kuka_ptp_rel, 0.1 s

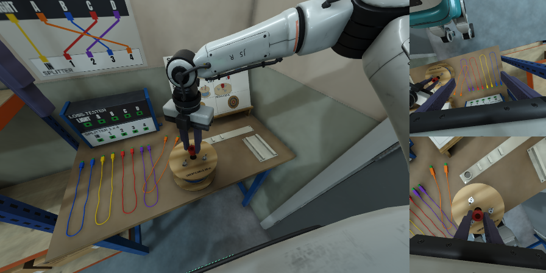R joints 117 18 -117 96 -65 71 104, 449 -64 153, 0 0 -100, -59 -81 0, 31. L joints 153 41 -120 96 -45 102 -133, 380 231 405, 0 0 -100, 0 100 0, 128. Torso joints 368. Base. Camera 147 -22 519, 67 -19 -72, -28 -96 0

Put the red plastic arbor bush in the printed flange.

R: PTP_REL {A1 -0.51, A2 -0.11, A3 -0.37, A4 0.24, A5 -0.58, A6 -0.67, A7 0.35}
R: GRIP(0.3)
L: PTP_REL {A1 0.06, A2 0.05, A3 0.01, A4 0.08, A5 0.01, A6 0.00, A7 0.04}
